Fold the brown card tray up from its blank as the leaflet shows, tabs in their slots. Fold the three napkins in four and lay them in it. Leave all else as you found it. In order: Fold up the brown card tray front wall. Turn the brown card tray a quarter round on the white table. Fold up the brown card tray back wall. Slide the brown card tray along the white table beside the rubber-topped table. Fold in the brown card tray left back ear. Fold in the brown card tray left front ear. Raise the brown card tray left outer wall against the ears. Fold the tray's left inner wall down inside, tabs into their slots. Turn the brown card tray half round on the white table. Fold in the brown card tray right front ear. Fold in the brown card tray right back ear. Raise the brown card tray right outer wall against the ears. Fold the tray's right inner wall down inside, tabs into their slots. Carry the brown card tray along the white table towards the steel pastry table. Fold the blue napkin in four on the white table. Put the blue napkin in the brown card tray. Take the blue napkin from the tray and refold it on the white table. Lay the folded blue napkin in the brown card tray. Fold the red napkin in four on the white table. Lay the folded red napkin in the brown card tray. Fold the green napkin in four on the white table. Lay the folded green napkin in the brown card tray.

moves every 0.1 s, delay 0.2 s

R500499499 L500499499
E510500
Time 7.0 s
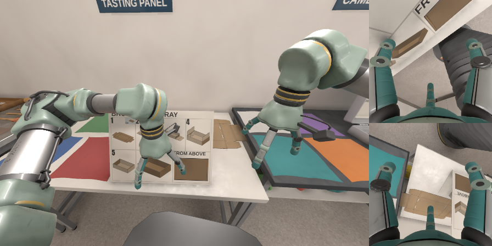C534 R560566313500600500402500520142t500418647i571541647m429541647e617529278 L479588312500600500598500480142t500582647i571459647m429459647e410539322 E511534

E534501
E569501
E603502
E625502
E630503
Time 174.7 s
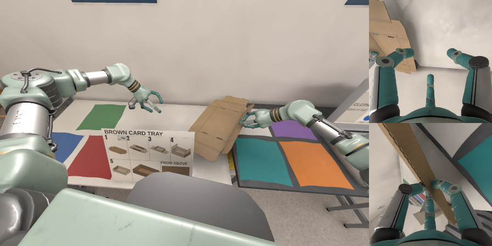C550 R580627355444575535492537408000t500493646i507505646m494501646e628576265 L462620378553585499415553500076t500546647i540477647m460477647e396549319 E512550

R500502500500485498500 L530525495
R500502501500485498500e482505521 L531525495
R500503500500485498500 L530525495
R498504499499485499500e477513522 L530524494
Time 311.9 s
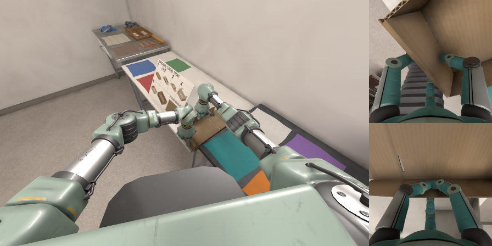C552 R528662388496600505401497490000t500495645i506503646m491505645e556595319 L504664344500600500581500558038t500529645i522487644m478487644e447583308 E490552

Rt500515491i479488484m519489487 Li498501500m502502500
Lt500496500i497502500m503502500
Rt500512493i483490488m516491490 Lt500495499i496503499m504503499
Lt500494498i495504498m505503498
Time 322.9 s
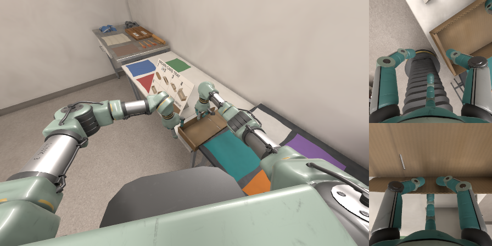C552 R528659388496600505401497490028t500478646i519511647m481511647e557595319 L488643348516598511579480558071t500544647i537479647m462478647e418572307 E490552

R495476485501511500500t500493500 L455498509506500492500
R491482480502518500500i505503500 L456501509505500492500
R490487477502521500500 L456504511505500493500
R488491475502523500500 L456507511505500493500
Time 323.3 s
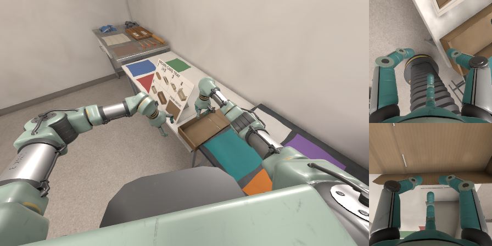C552 R527650385497600507400497496040t500471647i524514647m476514647e561596319 L472641352527594519577467555075t500546647i540477647m460477647e402574300 E490552

R488492474502523499500m499500500 L456507512506500493500
R487492474502523500500 L456507511505500493500
R487492474502523500500 L456506512505500493500
R487492474502523500500 L456507511505500493500
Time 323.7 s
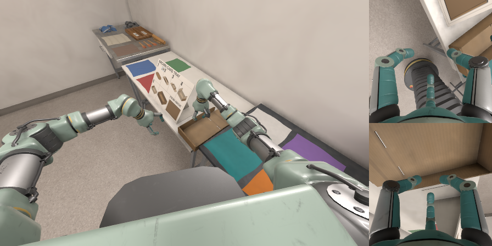C552 R523647378499600510402497521043t500470647i526515647m474515647e564600315 L458643357534591524574458553075t500546647i540477647m460477647e392576292 E490552

R487493474502523500500 L456506512506500493500
R487493474502523500500 L464506509505500495500
R488494475502523500500 L477503505
R488496475502523500500
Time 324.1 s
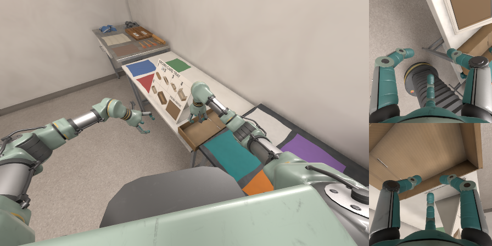C552 R519645370502599512411497546043t500470647i526515647m474515647e565603313 L443645361542586529570449550075t500546647i540477647m460477647e385579285 E490552

R488498476502523500500
R488500477502523500500 L501498499
R487502477502523500500
R487503478502523500500e495497503
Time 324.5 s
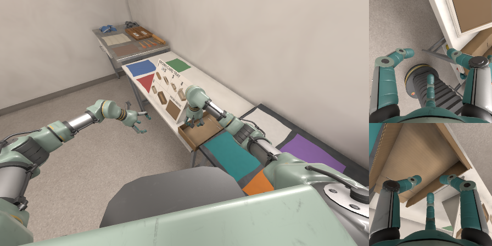C552 R515644362506599514426495567043t500470647i526515647m474515647e565605312 L439646363543585531569447549075t500546647i540477647m460477647e383580282 E490552

R487504478502523500500e495495505
R487504478502523500500
R487504478502523500500
R487504478502523500500e493491508
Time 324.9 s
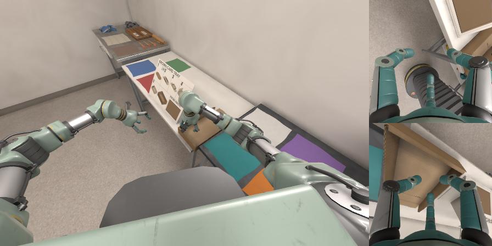C552 R510646355510598514445493584043t500470647i526515647m474515647e564604312 L439646363543585531569447549075t500546647i540477647m460477647e383580282 E490552

R487504478502523500500e492489509
R488505479502523500500
R489506481502523500500
R491509484502519500500
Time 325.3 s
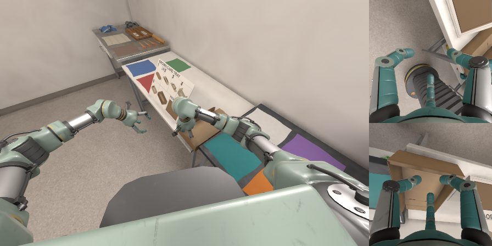C552 R506648348514598514469491595043t500470647i526515647m474515647e563602315 L439646363543585531569447549075t500546647i540477647m460477647e383580282 E490552

R494513488501512500500
R498518493
R500521496500502500500
R501522498
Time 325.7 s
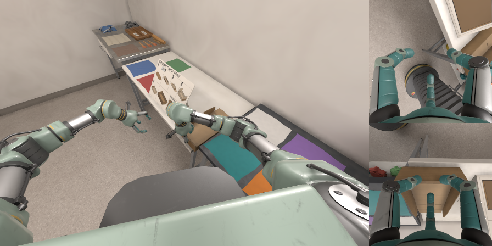C552 R503651344517598512488490599043t500470647i526515647m474515647e560601315 L439646363543585531569447549075t500546647i540477647m460477647e383580282 E490552

R501523499
R502519500e495515488
R502512499
hold
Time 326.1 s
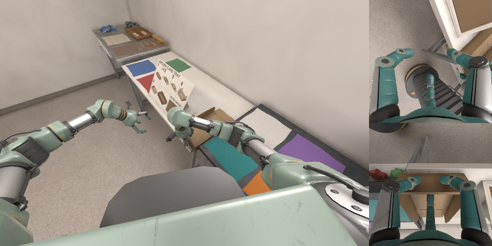C552 R503659343517598512489490599043t500470647i526515647m474515647e559606312 L439646363543585531569447549075t500546647i540477647m460477647e383580282 E490552

R501500499
hold
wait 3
L502498499
L503498499
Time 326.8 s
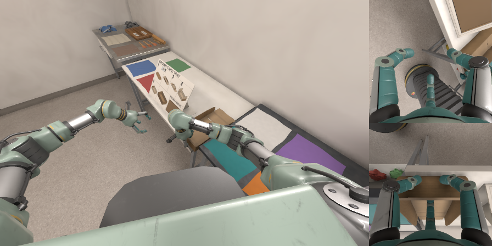C552 R503662343517598512489490599043t500470647i526515647m474515647e558609310 L439646363543585531569447549075t500546647i540477647m460477647e383580282 E490552

R501498499
hold
L502499499
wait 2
Rt500504500i496498500m504498500
R502498500t500505500i496497500m505497500 L501498499
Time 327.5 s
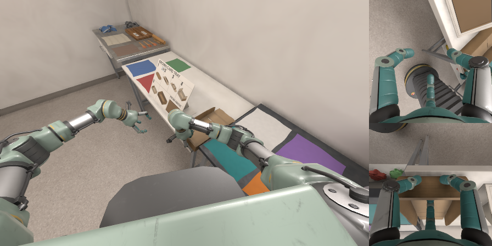C552 R503662343517598512489490599043t500470647i526515647m474515647e558608310 L440646363543585531569447549075t500546647i540477647m460477647e384580283 E490552

R502498500500499500500t500505500i496497500
R503498500t500505500i496497500m505497500
Rt500505500i495497500m505497500
Rt500505500m505497500
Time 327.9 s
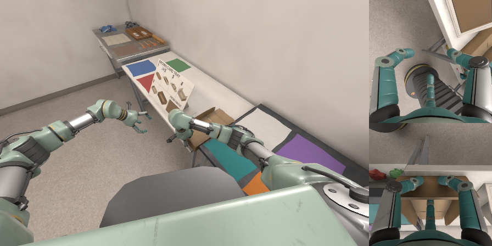C552 R503661344517598512489490599035t500475647i522513647m478513647e558608310 L440646363543585531569447549075t500546647i540477647m460477647e384580283 E490552

Rt500505500i495497500m505497500
Rt500505500i495497500m505497500
Rt500505500i495497500m505497500
Rt500505500i495497500m505497500
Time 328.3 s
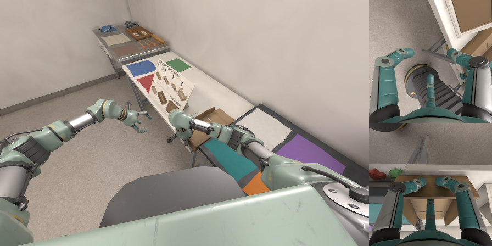C552 R504661344517598512488490599021t500482647i517509647m484509647e559608310 L440646363543585531569447549075t500546647i540477647m460477647e384580283 E490552

Rt500505500i495497500m501500499
Rt500506500i494497500
Rt500506499i494497499
Rt500507499i494497499
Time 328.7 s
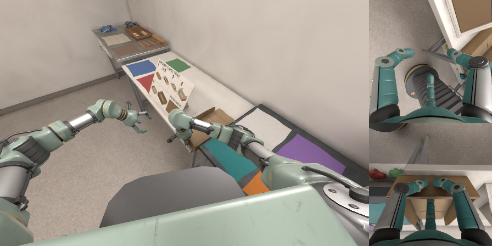C552 R504661344517598512488490599013t500486647i512506647m486509648e559608310 L440646363543585531569447549075t500546647i540477647m460477647e384580283 E490552

Rt500506499i494497499
Rt500506499m502498499
Rt500510494i486493491m515490492
Rt500519487i475486479m528483481
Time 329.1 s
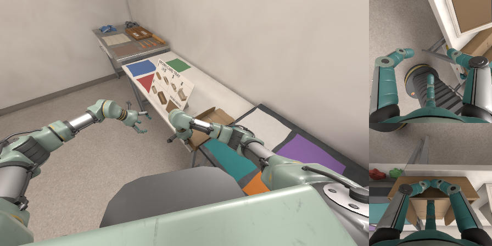C552 R504661344517598512488490599008t500491647i508504647m484510648e559608310 L440646363543585531569447549075t500546647i540477647m460477647e384580283 E490552

Rt500526480i468481468m536479471
hold
Ri468482469
hold
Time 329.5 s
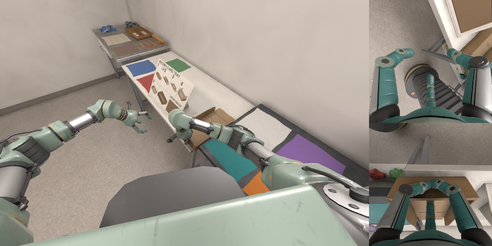C552 R504661344517598512488490599003t500494645i506502646m485508647e559608310 L440646363543585531569447549075t500546647i540477647m460477647e384580283 E490552

hold
R500496501
R499493502
R498490504
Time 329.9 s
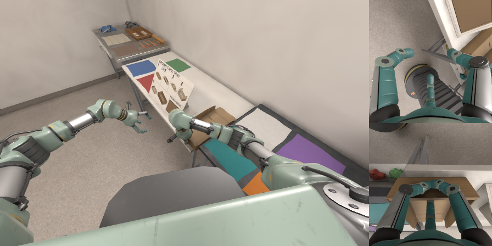C552 R504661344517598512488490599003t500495645i506502646m486508647e559608310 L440646363543585531569447549075t500546647i540477647m460477647e384580283 E490552

R497489504501501500500m534480472
R499484503
R500479501501500499500
R502474500501500498500
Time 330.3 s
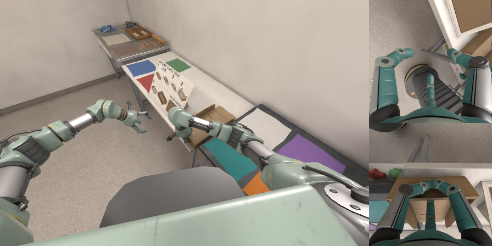C552 R503659345517598512489489599003t500495645i506502646m486508647e558607311 L440646363543585531569447549075t500546647i540477647m460477647e384580283 E490552

R502473500502500498500
R503473500502500498500
R503475500
R502481500501500498500
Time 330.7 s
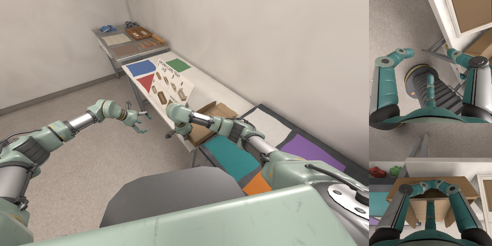C552 R503651346518597514489488599003t500495645i506502646m486508647e558602315 L440646363543585531569447549075t500546647i540477647m460477647e384580283 E490552

hold
hold
R501498499
R501498499500500500500
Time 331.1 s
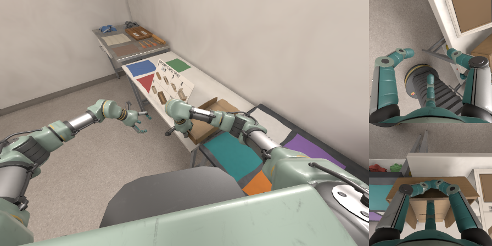C552 R503646346520597515489488599003t500495645i506502646m486508647e559597318 L440646363543585531569447549075t500546647i540477647m460477647e384580282 E490552

hold
R507493496500499500500
R516484490500496501500
R526476485499494501500e534475510
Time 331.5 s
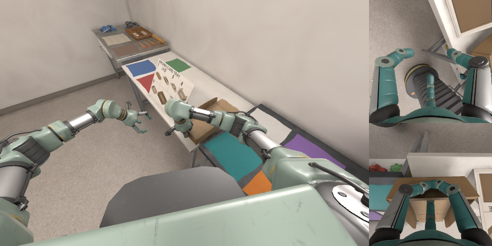C552 R503646346520597514489488599003t500495645i506502646m486508647e559597318 L440646363543585531569447549075t500546647i540477647m460477647e384580282 E490552

R533472482499493502500e541471509
R537475481499491501500
R539481479498489501500
R541488479498486501500
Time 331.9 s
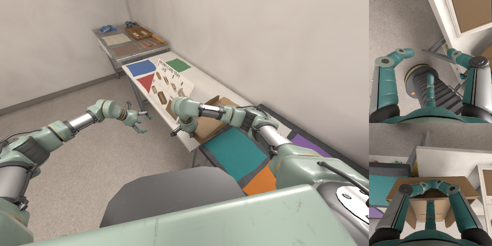C552 R511639342517597515483488598003t500495645i506502646m486508647e568591321 L440646363543585531569447549075t500546647i540477647m460477647e384580282 E490552

R542492478498485501500
R544495478499485501500e548506477
R545496479499485501500e548507473
R546497479499484501500e548508469
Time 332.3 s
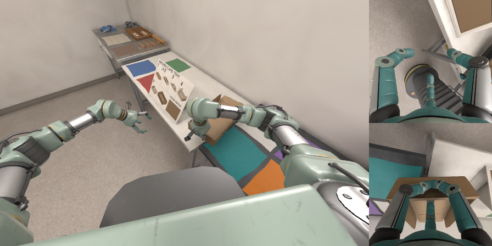C552 R524635335513598516468489594003t500495645i506502646m486508647e583587318 L440646363543585531569447549075t500546647i540477647m460477647e384580282 E490552

R546498481499483500500e546506467
R546498481499481500500
R546499482499480500500
R546498483499480500500
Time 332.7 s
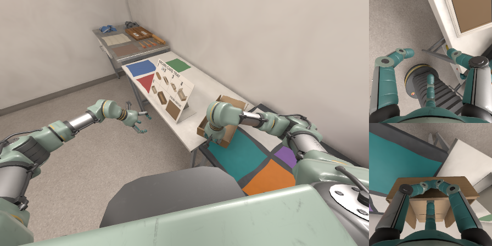C552 R538635328509598516451490587003t500495645i506502646m486508647e599589308 L440646363543585531569447549075t500546647i540477647m460477647e383580283 E490552

R546499484499480500500
R544499485500480499500e541493456
R541499487500481499500
R538499488500482499500
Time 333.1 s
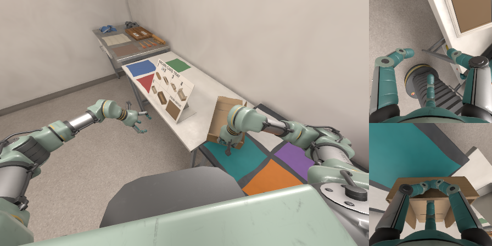C552 R553635323505599516433491574003t500495645i506502646m486508647e615588294 L440646363543585531569447549075t500546647i540477647m460477647e383580283 E490552

R536499490500483500500
R535499490501483500500
R535499490501483500500
R534498491501483500500
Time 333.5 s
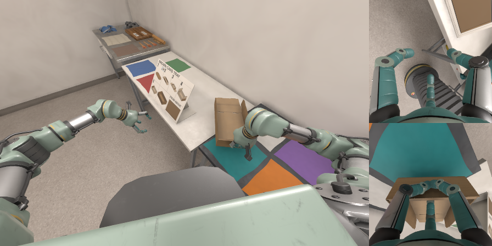C552 R564635320502599517421492560003t500495645i506502646m486508647e627583281 L440646363543585531569447549075t500546647i540477647m460477647e383580283 E490552

R534498492500483500500
R533498495500482500500
R531499497501481500500
R529499500501480500500
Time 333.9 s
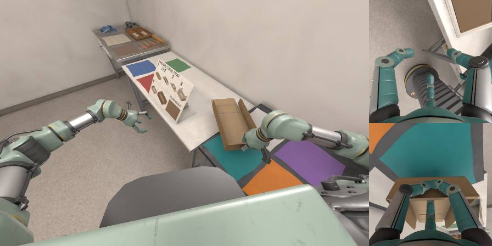C552 R577635317498599517410491542003t500495645i506502646m486508647e636571270 L440646363543585531569447549075t500546647i540477647m460477647e383580283 E490552

R528499502501479500500
R527498503500478500500
R527498503501478500500
R526498504501478500500
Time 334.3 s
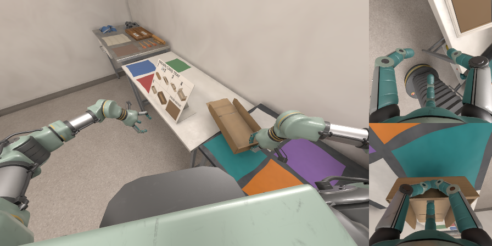C552 R587635317494599516403491521003t500495645i506502646m486508647e640556264 L440646363543585531569447549075t500546647i540477647m460477647e383580283 E490552

R525498505501479500500e499474500
R522498507501479500500e500483499
R518498508501481500500e499494501
R514498511501482501500e500504500
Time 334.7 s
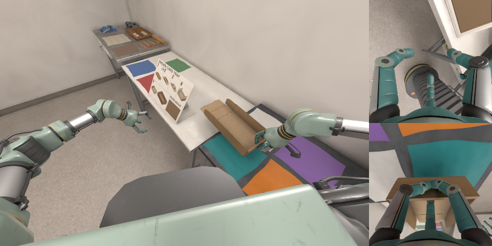C552 R595635319491598515400491496003t500495645i506502646m486508647e641544262 L440646363543585531569447549075t500546647i540477647m460477647e383580283 E490552

R511498513501482501500e500512501
R510498514501482501500e500516502
R509498514501482501500e500520503
R508498515501483500500e500522503
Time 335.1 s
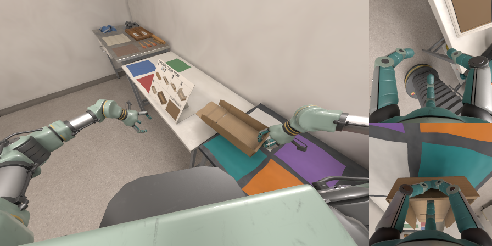C552 R600635323487598513404490475003t500495645i506502646m486508647e641542262 L440646363543585531569447549075t500546647i540477647m460477647e383580283 E490552

R508499514501483500500
R507499515501483500500
R506498517501483501500
R503498520501483501500e494543509
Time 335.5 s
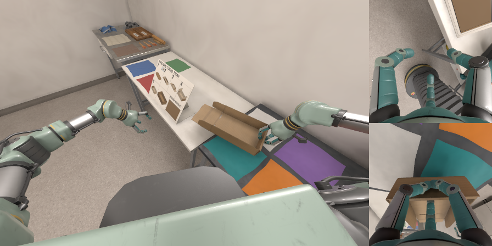C552 R603635328484598510410490457003t500495645i506502646m486508647e641548263 L439646363543585531569447549075t500546647i540477647m460477647e383580283 E490552

R498498523501482500500e490551514
R494499526500481500500e485555521
R490499529500480500500e481551527
R488498531501479500500e477545533
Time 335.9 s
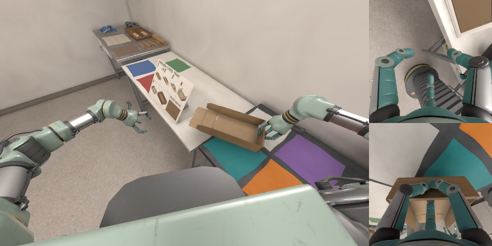C552 R604635335482598507421490440003t500495645i506502646m486508647e639559265 L440646363543585531569447549075t500546647i540477647m460477647e383580283 E490552

R486498532501479500500
R485498532501479500500
R484498532501480500500
R481499531501480499500
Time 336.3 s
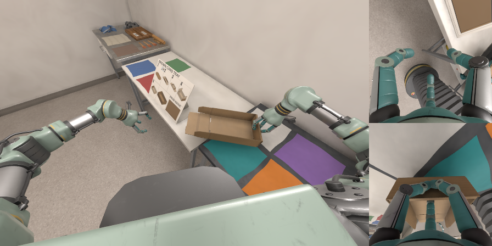C552 R601635345480598503437490423003t500495645i506502646m486509647e633574274 L439646363543585531569447550075t500546647i540477647m460477647e383580283 E490552

R477498531501481499500
R473499530500482499500
R469499530500482499500
R468499529501483499500
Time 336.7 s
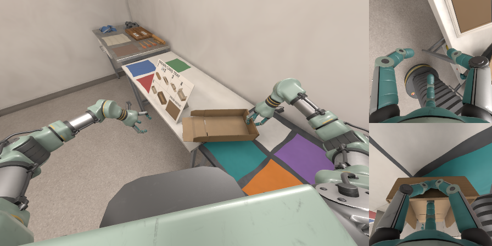C552 R595636356481598499456491411003t500495645i506502646m486509647e624581286 L440646363543585531569447549075t500546647i540477647m460477647e383580283 E490552

R467499529501483499500
R467500528501483499500
R466501528500483500500
R466503526500484499500
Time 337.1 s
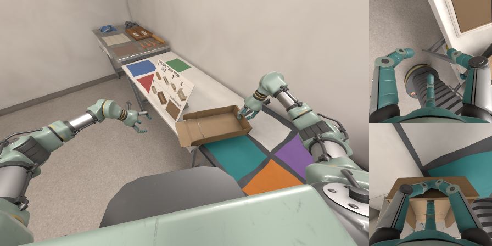C552 R585636366482598495475491404003t500495645i506502646m486509647e613585298 L440646363543585531569447550075t500546647i540477647m460477647e383580283 E490552

R465506524500486499500
R464508521500489499500
R464510519500490499500
R464510519500491499500
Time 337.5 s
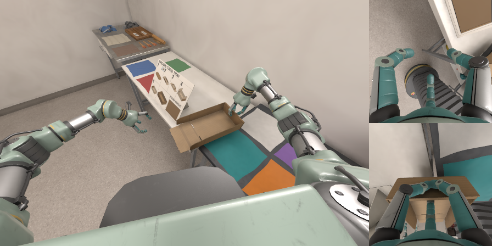C552 R574638375484598492492491401003t500495645i506502646m486509647e600586309 L440646363543585531569447550075t500546647i540477647m460477647e383580282 E490552

R463511518500491499500
R464512517500491499500
R466514516499491499500
R471518512500492498500
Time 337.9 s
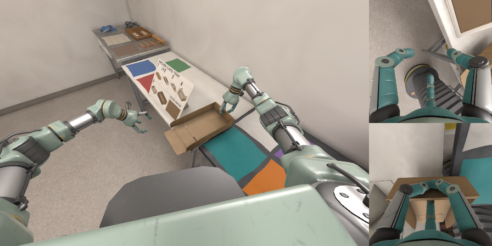C552 R562642382486599490503490401003t500495645i506502646m486509647e586586317 L440646363543585531569447549075t500546647i540477647m460477647e383580282 E490552

R477522509501495497500
R483526504503498496500
R487530501504500496500
R491526498504500496500
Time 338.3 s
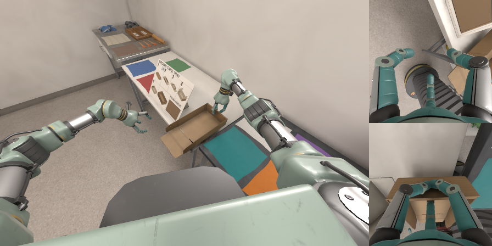C552 R553649387490599488511490401003t500495645i506502646m486509647e572584323 L440646362543585531569447549075t500546647i540477647m460477647e384580282 E490552

hold
R499505497
hold
hold
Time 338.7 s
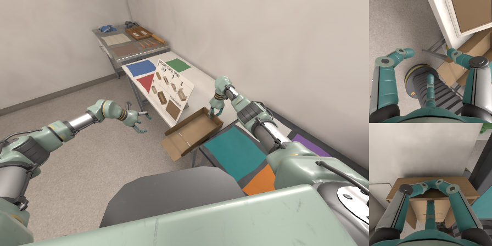C552 R550657388494600492511493401003t500495645i506502646m486509647e566587323 L440646362543585531569447549075t500546647i540477647m460477647e383580282 E490552

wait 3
R499497496
hold
hold
R500497496
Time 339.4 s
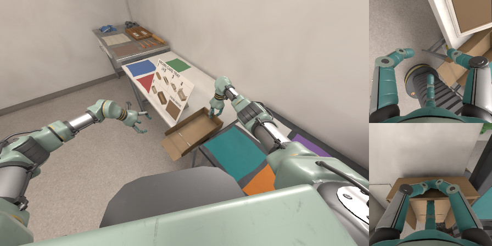C552 R550657387494600492511493401003t500495645i506502646m486509647e566587323 L440646363543585531569447549075t500546647i540477647m460477647e383580282 E490552

hold
hold
hold
hold
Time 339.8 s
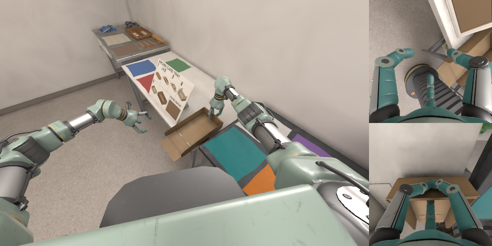C552 R550657387494600492511493401003t500495645i506502646m486509647e567587322 L440646363543585531569447549075t500546647i540477647m460477647e383580282 E490552

R500500497
R500502497
R500503497
R500504497
R500504497
R500504496
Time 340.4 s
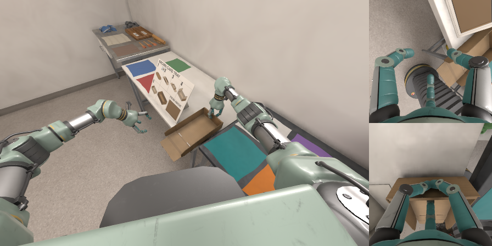C552 R550658387494600492511493401002t500495645i506502646m486508646e566587323 L440646363543585531569447549075t500546647i540477647m460477647e383580282 E490552

R500504496
R501504496
R500505497
R500504497
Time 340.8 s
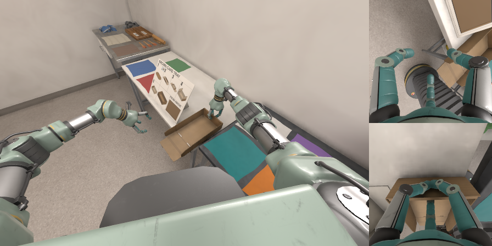C552 R550660387494600492511493401002t500495645i506502646m486508646e565587323 L440646363543585531569447549075t500546647i540477647m460477647e383580282 E490552

hold
hold
R501501496499500500500
hold
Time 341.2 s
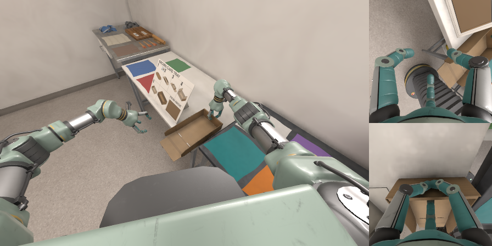C552 R550662388494600492511493401002t500495645i506502646m486509646e563587323 L440646363543585531569447549075t500546647i540477647m460477647e383580283 E490552

hold
R500498497500500500500
hold
hold
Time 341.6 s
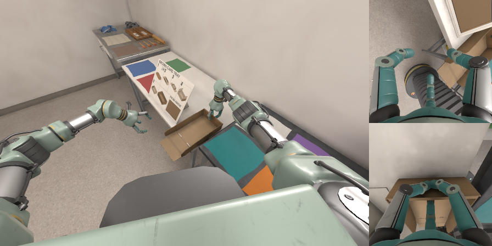C552 R551662388494599491511492401002t500495645i506502646m486509646e562586324 L440646363543585531569447549075t500546647i540477647m460477647e384580283 E490552

hold
hold
R501498495
R501498495501500499500 L506500495
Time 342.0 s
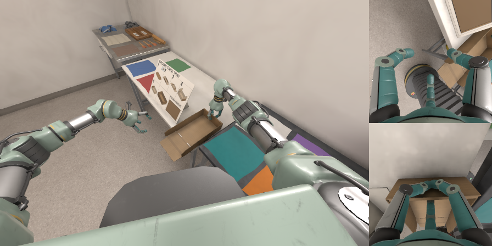C552 R550662388494599491511492401002t500495645i506502646m486509646e562586324 L440646363543585531569447549075t500546647i540477647m460477647e383580282 E490552

R500499495502500498500 L517503489
R500500495503500496500 L529506482500499500500
R500500495503500496500 L536507478
R500501495503500495500 L538508477
